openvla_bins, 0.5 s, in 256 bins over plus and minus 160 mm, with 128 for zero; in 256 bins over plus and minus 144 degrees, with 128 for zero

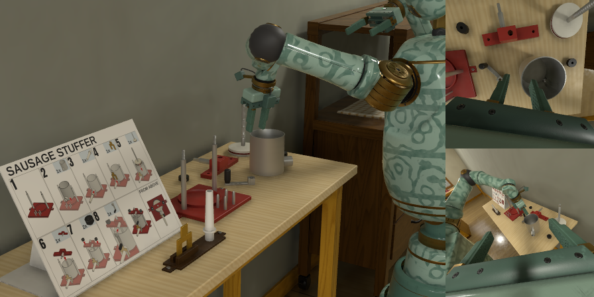R 426 -361 2116, -81 50 -31, -44 -18 88, 110. L 98 -66 2036, -13 88 45, 77 -19 61, 40. Base. Camera 727, 0 -95 -31

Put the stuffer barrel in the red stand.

128 128 128 128 128 128 255 130 139 134 128 128 128 92 128 128 128
